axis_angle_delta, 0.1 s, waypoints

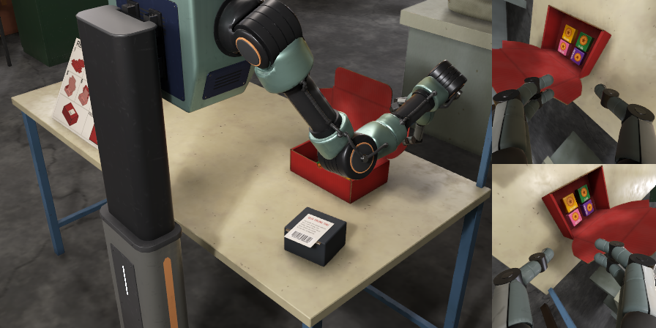R 573 -197 253, 18 56 -81, 34 74 58, 58, tips 0 -38 146, 12 37 146, -12 37 147. L 574 207 252, 17 -56 -81, -33 74 -59, 58, tips 0 39 146, 12 -37 147, -12 -37 147. Base. Camera -655 -1064 1048, 54 66 -52, 77 -64 -3

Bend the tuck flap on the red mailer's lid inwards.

right position: -0.1 -0.1 0.0; rotation: 0.87 -0.44 -0.20 0.1; gripper: 5.8; thumb: 0.0 0.0 0.0; index: 0.0 0.1 0.0; middle: 0.0 0.0 0.0
left position: -0.1 -0.1 0.1; rotation: 0.82 -0.57 0.07 0.2; gripper: 5.9; thumb: 0.0 0.0 0.0; index: 0.0 0.0 0.0; middle: 0.0 0.0 0.0
base: 0.4 0.1 1.0
